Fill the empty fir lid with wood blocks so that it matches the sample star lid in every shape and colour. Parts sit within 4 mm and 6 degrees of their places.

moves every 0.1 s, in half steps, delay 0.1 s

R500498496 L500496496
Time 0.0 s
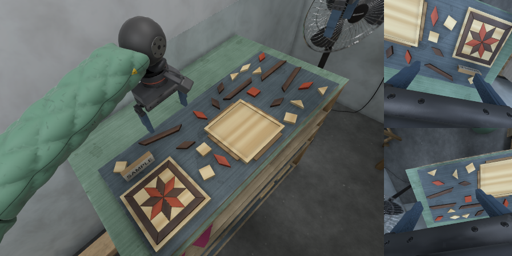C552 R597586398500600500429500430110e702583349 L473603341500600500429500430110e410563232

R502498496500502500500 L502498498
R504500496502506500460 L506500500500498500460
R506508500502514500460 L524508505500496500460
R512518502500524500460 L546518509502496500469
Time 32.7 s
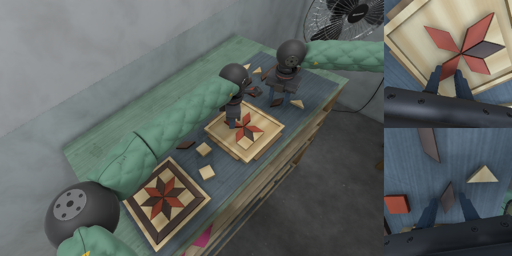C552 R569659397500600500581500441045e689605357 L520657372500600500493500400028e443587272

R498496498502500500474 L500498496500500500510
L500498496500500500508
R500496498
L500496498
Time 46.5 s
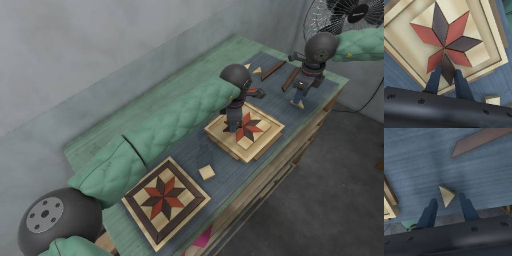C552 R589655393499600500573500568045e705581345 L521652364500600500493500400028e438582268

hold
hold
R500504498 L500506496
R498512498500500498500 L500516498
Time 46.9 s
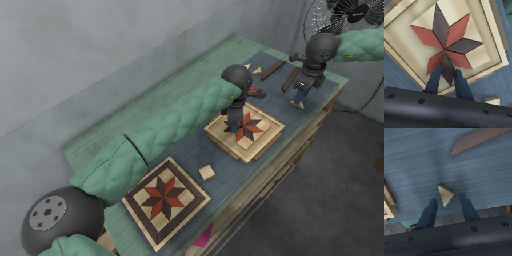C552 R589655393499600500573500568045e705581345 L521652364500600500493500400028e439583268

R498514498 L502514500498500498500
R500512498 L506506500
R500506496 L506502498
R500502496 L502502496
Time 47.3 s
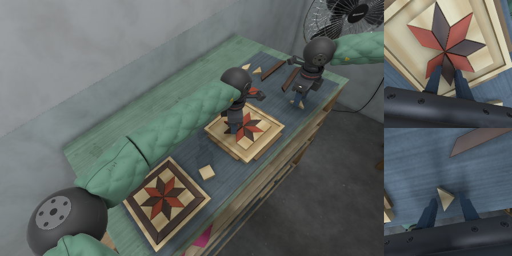C552 R589658394500600500573500568045e704582346 L521655364501600499494499400028e439585269

hold
hold
R500496498500500500474 L500496498502500500510
L500496498502500500508
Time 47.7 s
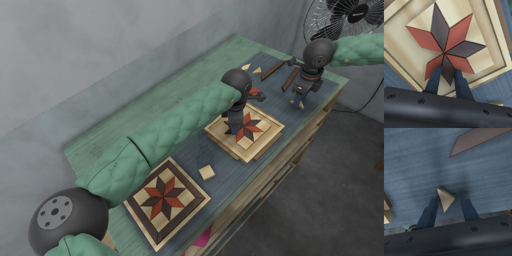C552 R589659393500600500573500568045e704582346 L521656364500600500494500400028e439585268

hold
hold
hold
hold
R498472496 L496474496
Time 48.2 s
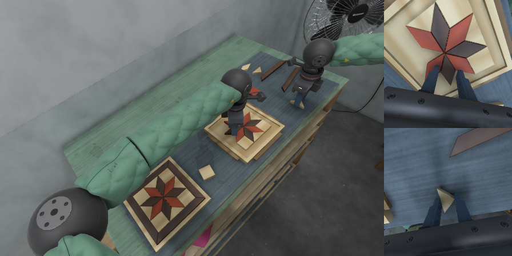C552 R589659393500600500573500568028e704582346 L521656364500600500494500400036e439585268

R492450494 L488450494500500500522
R478446485 L466434487
R465456479 L441436480
R451474472 L417456475
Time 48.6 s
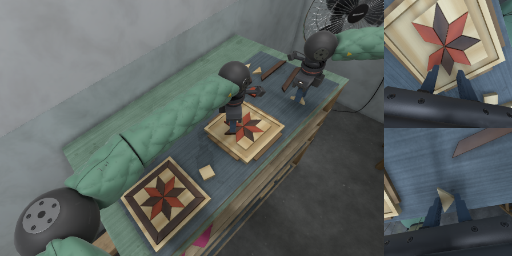C552 R587651392500600500573500568028e704582346 L518647363500600500493500400048e436580266

R443490470500502500500 L409486473
R439498468 L401498471
R441498468 L401498471
R443496468 L403498469
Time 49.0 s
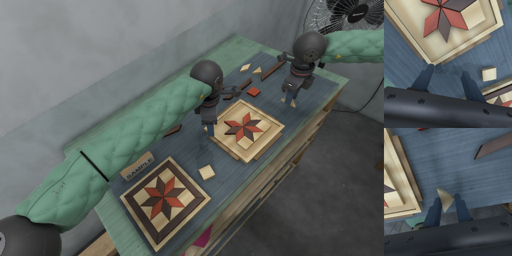C552 R575648386500600500573500568028e697593353 L498642358501600500494500400058e424578254

R443496466e447554534 L403496469
R443496466 L403496471
R441496466500502500500 L401496471
R439498466 L401498469
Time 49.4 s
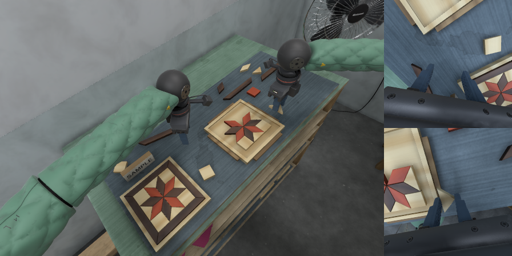C552 R560648379500600500574500568028e683606361 L474642351501600500493500400058e411578238

R441498468 L403498471e471504455
R441498468 L401498471e473500455
R441496466 L403496469
R443496466 L405496469
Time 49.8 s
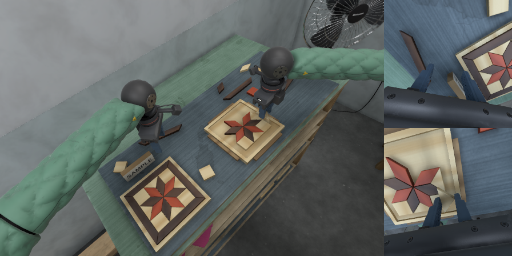C552 R547648372500600500574500567028e669616367 L452642345501600500493500400058e404578225

R441498468 L403496471
R441498468500502500500 L401496471
R439496466e427518524 L401498471
R441496466e431502524 L419502474
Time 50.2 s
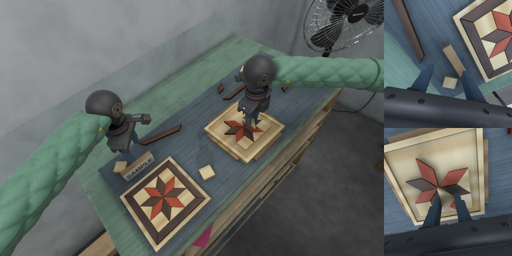C552 R534649365500600500575500566028e654622372 L430642339501600500494500400058e399579214

R445496468e435496522 L435510478
R451504470e441494518 L456528485
R459510477e452502513 L478544491
R474514485500502502500 L490544496
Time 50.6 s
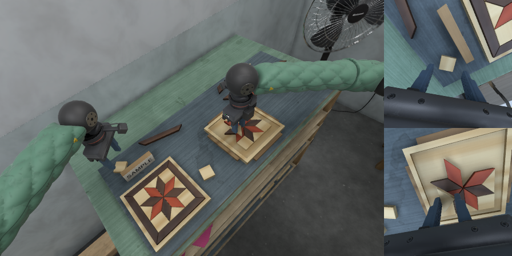C552 R523649359501600500575500566028e645621375 L418645335501600500493500400058e397581210

R486510492 L496534498
R494502494 L500522498
R500498496 L500510496
L500502496
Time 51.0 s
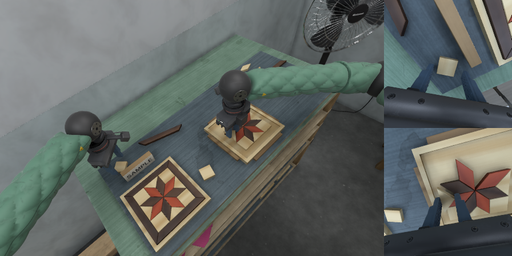C552 R519652357500600500575500566028e641622375 L416654335500600500494500400058e397585210

hold
hold
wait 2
L502496500
hold
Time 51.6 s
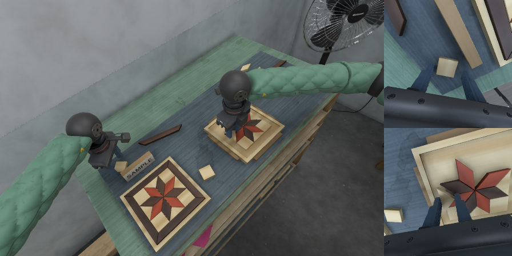C552 R519652357500600500575500566028e642622375 L416655335500600500494500400058e397585210

hold
hold
R498506498502500498500 L498504498
R500514498 L498512500500498502500
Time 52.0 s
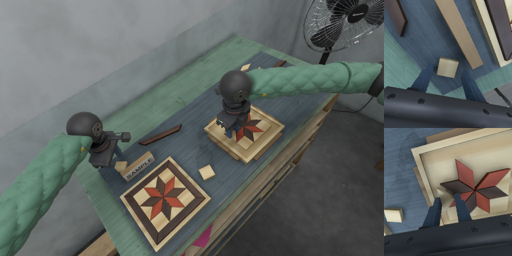C552 R519652357500600500575500566028e642622375 L416655335500600500494500400058e397585210

R502514498 L500516500
R504506500 L502514498
R504502500 L500508498
R502502498 L500502496
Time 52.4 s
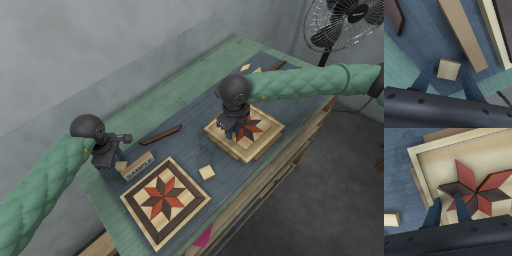C552 R520655358501600500575499566028e642623375 L416658335499600500494500400058e397587211

L500500496
R500498498
R500496498500500500510 L500498498500500500473
R500496498500500500508
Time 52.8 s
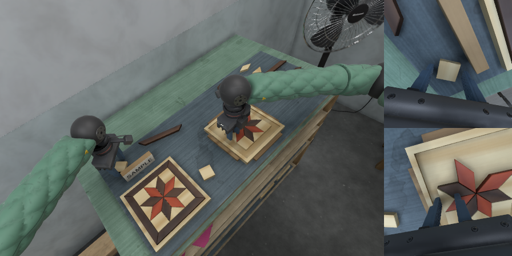C552 R520656358501600500575499566028e642623375 L416659335500600500494500400058e397587211

hold
hold
hold
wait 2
R502478500500496500500 L502474498
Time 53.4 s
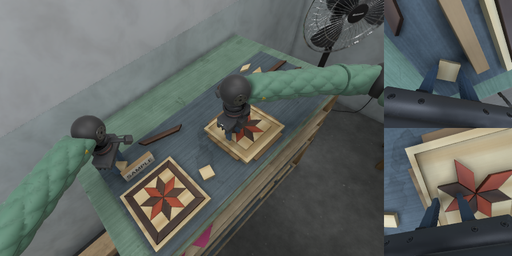C552 R520656358501600500575499566036e642623375 L416659335499600500494500400040e397587211

R508462506500492500503 L502450498
R517470523500482500500 L504434498500498500500
R527488541500470500500 L512430500500496500500e508468516
R538496559500464500500 L532434509500490500500e511472524
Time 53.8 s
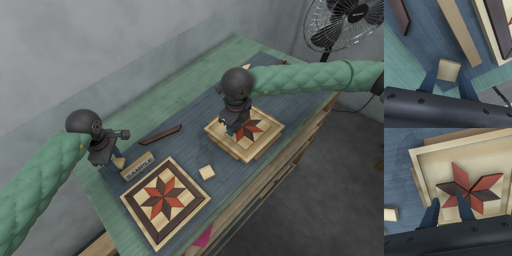C552 R523651362501600500568499574039e646619375 L417648336500600500496500400040e398581211

R546496569500466500500 L553448518500484500500e517482539
R546496571502466500500 L571472522500482500500
R546498571502464500500 L585488527500480500500
R546496571500466500500 L589496527500480500500
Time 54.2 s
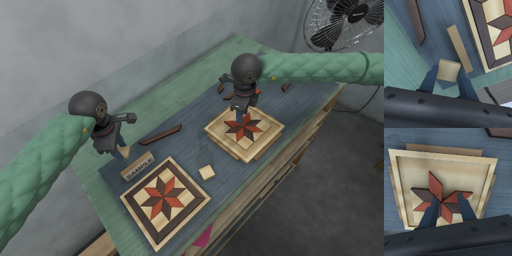C552 R531651376500600500549499587039e655615373 L427640339499600500506500400040e400577216

R546496571500466500500 L589496527500482498500
R546496571502466500500 L589496527500482498500
R546496571502466500500 L591498527500482500500
R546496573500466500500 L591498529502482500500
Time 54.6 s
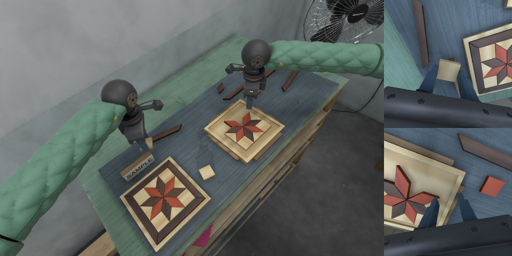C552 R542651394500600501520499598039e666610369 L450640347500600499522499402040e407577230

R544496571500466500500 L589496529502482500500e538500561
R546494571502466500500 L589496527500480500500
R546496569502464500500 L587496527500480500500
R546496569500464500500 L589498527502482500500
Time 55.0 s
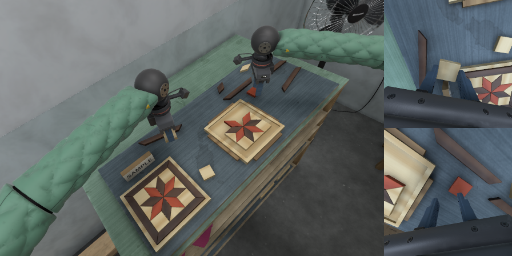C552 R551651409500600500497500600039e671607368 L467640353499600499534500406040e413575239

R546494571500466500500 L589496529502482500500
R546494571502466500500 L589500527500482498500
R546496571502466500500 L589506527500482498500
R546496569502466500500 L589524527502482500500
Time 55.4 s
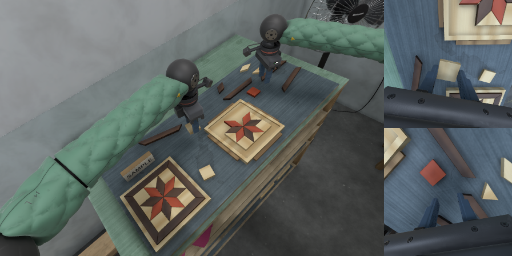C552 R563651428500600500467500595039e674605367 L490640361500600499549499413040e425576254

R546494569502464500500 L589542527502482500500
R538494559500466500500 L575542522500482500500
R531494547500468500500 L559534518500482500500
R519494529502474500500 L538520509502486500500
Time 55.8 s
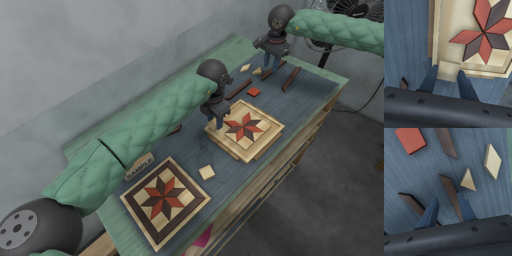C552 R572651442499600500444500583039e674604367 L508649367500600499561499421040e435581265

R512494514502482500500 L520510503502490500500
R504494504502490500500 L508502500
L502498498500498500500
hold
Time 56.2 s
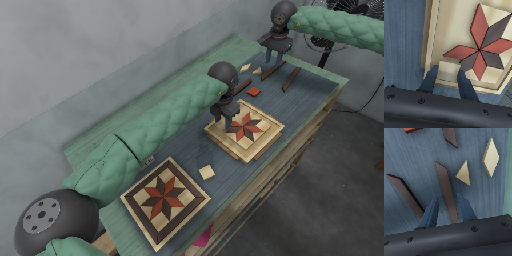C552 R574650446499600500434499575039e674604367 L512652369500600500566500425040e437582267

hold
R512522506500502498500 L500508498
R520542515 L500516498
R514538510 L504514498500500498500
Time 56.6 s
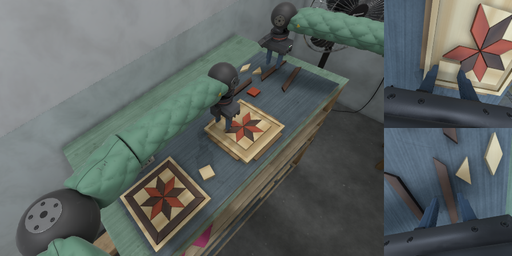C552 R576655448500600500435500576039e674605366 L512654369500600500566500425040e437583267

R504518500500500500500 L506506496
R500506496 L504502496
R500500496 L502500496
hold
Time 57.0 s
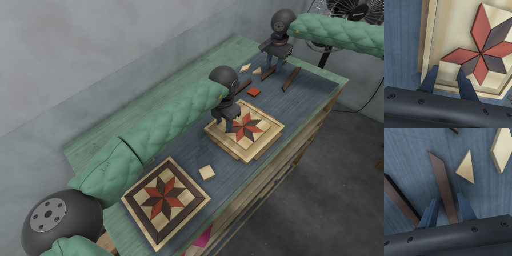C552 R577659448500600500435500576039e674606366 L513655369500600500566499425040e438584267

hold
R500496498500500500472 L500498498500500500510
L500498498500500500508
hold
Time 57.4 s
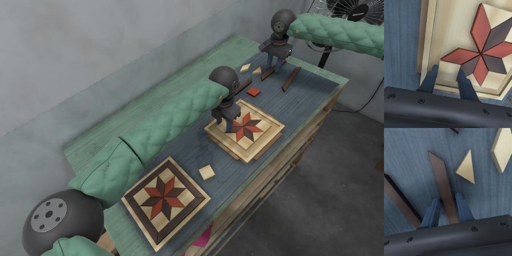C552 R577659448500600500435500576021e674606366 L513656369500600499566499425040e438584267

L500496496
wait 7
L500496496
hold
hold
R498472494 L498476496502496500500
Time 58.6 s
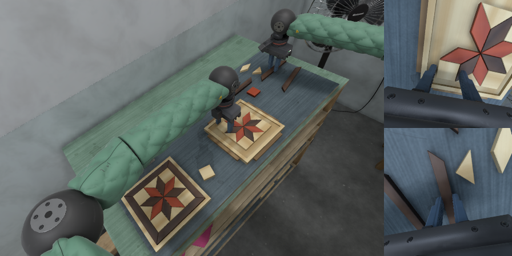C552 R577659448500600500435500576020e674606366 L513656368500600499566499425048e438584267

R496450484 L496460492502490500509
R489446460 L493468480500480500500e500484500
R480454435 L489488468500472500500
R473472417e506492498 L485496462500468500500
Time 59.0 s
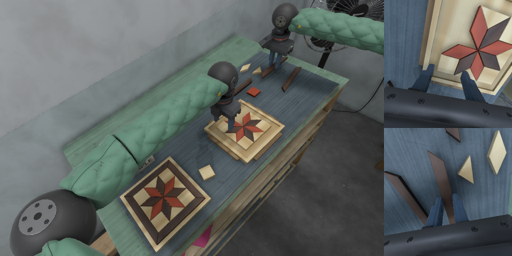C552 R576652444500600500435500576020e676604366 L512651367500600500572500431057e436580265

R467490403 L481498455500466500500
R465496395 L479498451500466500500
R465496395 L479496451500466500500
R465498395 L481498451500466500500
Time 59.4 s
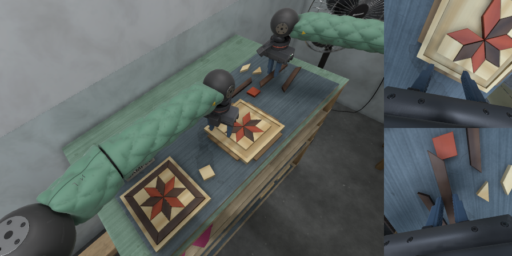C552 R568648421500600501435500576020e681601363 L508650356500600500589500454057e427579257

R467498397 L481498453498468500500
R465498395 L481498451498466500500
R465496397 L479498451500466500500
R465498395 L479498451500466500500
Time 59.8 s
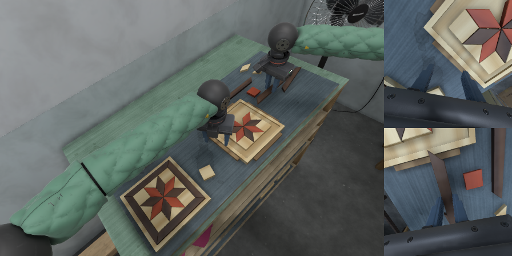C552 R560648399500600501435500576020e681601363 L503650346500600500598500479057e420578249

R467498397 L481496453500468500500
R467498397 L481496453500468500500
R465496397e472518515 L481496453500466500500
R465496397e461516519 L481496453500466500500
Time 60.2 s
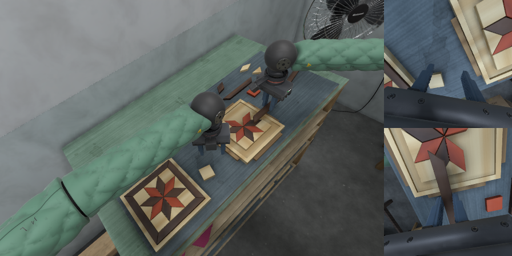C552 R554648379500600501435500576020e679603364 L499650337500600501600500501057e416577243

R467498399 L479498453498466500500
R471504413 L483510459498468500500
R476512427 L487518466500468500500e488510484
R485514452 L493518478500474500500e494508492
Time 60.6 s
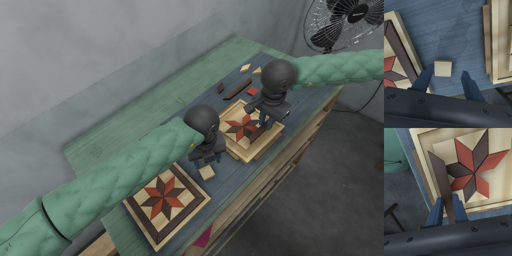C552 R546649356500600500435500576020e670608368 L495652327500600500595500530057e410577235

R493508474 L494510488500482500500
R496504488 L498504494
L500498496500498500500
hold
